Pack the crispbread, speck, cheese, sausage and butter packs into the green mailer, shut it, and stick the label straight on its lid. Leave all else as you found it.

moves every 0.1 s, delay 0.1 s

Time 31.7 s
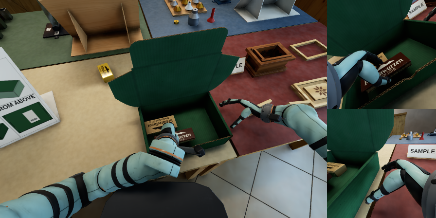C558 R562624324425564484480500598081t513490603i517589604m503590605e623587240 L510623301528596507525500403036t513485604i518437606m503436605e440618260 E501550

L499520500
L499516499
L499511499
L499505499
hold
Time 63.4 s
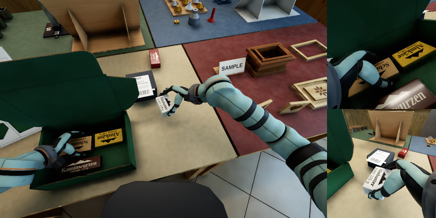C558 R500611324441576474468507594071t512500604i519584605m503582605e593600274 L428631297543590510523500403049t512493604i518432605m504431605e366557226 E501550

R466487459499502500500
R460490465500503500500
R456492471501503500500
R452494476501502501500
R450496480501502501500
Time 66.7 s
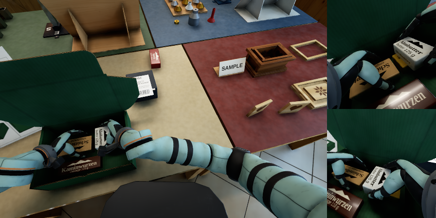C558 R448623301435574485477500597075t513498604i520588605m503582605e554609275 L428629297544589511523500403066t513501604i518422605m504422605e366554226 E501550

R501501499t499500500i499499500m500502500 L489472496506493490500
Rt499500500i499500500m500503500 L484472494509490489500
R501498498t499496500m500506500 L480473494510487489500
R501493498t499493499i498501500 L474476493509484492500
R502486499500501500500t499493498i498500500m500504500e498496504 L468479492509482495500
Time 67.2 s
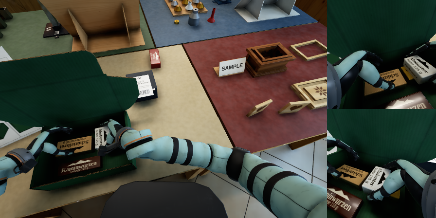C558 R448623301435574485477500597081t514494604i520589604m503586605e554609275 L421616296556579527537506407066t513500604i518422605m504422605e368550209 E501550

R507474500500502501500i498501500e500496505 L463483491508481498500e522507454
R516467501500503501500t500499500i499500500e505498503 L460486490506480500500
R532473503500505503500t500501501e520504496 L459489490505480502500
R546482504499507505500e535508489 L458491490504480504500
R553488505499509505500e542508485 L461492491503481504500
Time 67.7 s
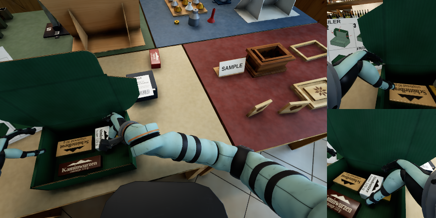C558 R456611302432573488482499598081t513488603i517588604m503590605e559609276 L400608293544572554566514427066t513500604i518422605m504422605e380552186 E501550

R554490506500510504500e542506482 L466493492503483504500
R553492508500511503500e540503482 L475495494502487503500
R552493511499512502500e538501482 L484497496501492502500
R551495514499513501500e535499482 L493498498
R551496515499513500500e533497482 L498498499
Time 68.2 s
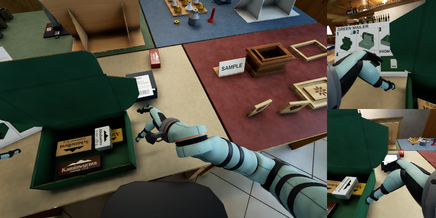C558 R487605308426567502503500600081t513489603i517589604m503590605e584611265 L382605290524571566582521447066t513500604i518422605m504422605e385556179 E501550

R551497516499514499500e531495483
R551498518499514499500e529493484 L501498499500499500500
R551498519499515499500e527492485
R550498519499515498500e524492486
R550499519499515497500e522491487
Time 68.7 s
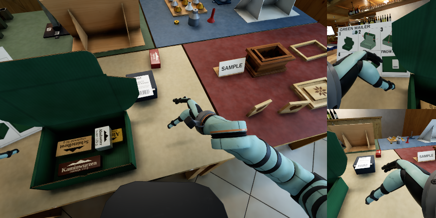C558 R511604317429568518526502596081t513489603i517589604m503590605e597608258 L382605290523572566583521448066t513500604i518422605m504422605e385556179 E501550

R550499518499515498500e521490486
R551499515499516498500e520491484
R552499512500517498500e518491483
R553498509500518498500e516492481
R553498506500518498500e514493479
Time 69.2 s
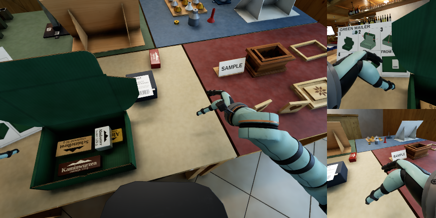C558 R542604327440571537555502583081t513489603i517589604m503590605e611601248 L382605290523571566583521448066t513500604i518422605m504422605e385556179 E501550

R553499502500519499500e512494477
R553499498500520499500e511495476
R553499494500520499500e509495475
R553499492500520499500e507496474
R552499490500520499500e504497474
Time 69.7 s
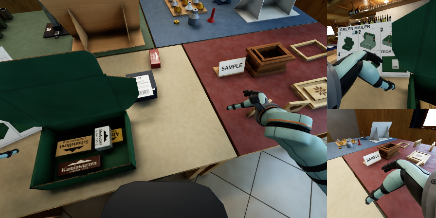C558 R571604327458572555581502559081t513489603i517589604m503590605e617597234 L382605290523571566583521448066t513500604i518422605m504422605e385556179 E501550

R552499489500520499500e502497475
R552499488500521498500e501498477
R551499488501520499500e500499480
R548500490501519499500e499500484
R544500491500518499500e498501489
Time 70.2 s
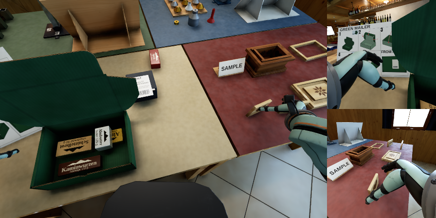C558 R597603322478572566595501530081t513489603i517589604m503590605e618596224 L382605290523571566583521448066t513500604i518422605m504422605e385556179 E501550

R532499493500513499500e497502493
R520499495500508499500e493507496
R510499498e493508499
R503499499500502499500e496504501
hold
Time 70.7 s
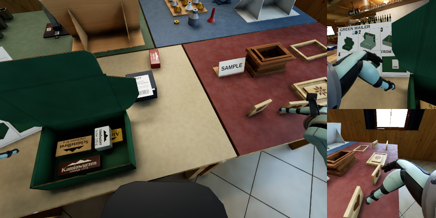C558 R612603319492572569599500511081t513489603i517589604m503590605e615598220 L382605290523571566583521448066t513500604i518422605m504422605e385556179 E501550

hold
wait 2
R500499500 L500499500
L500499501
hold
L500499500
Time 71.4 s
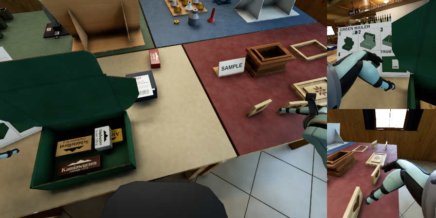C558 R612604319493572569599500510081t513489603i517589604m503590605e615598220 L382605290523571566583521448066t513500604i518422605m504422605e385556179 E501550

hold
hold
B500500503
B500500511
B500500522
B499501533
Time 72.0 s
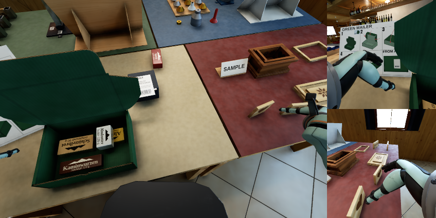C558 R612604319493572569599500510081t513489603i517589604m503590605e615598220 L382605290523572566583521448066t513500604i518422605m504422605e385557179 E501550

B499501544
B499501553
B499501561
B499502568
B499502573
